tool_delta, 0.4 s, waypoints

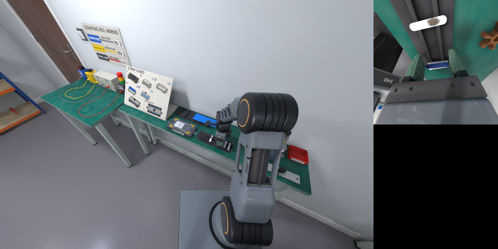R 211 629 438, 11 99 -6, 47 0 88, 54. Base. Camera 667, 0 74 67, 100 0 0

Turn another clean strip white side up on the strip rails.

R504499515500482500498 B500500500
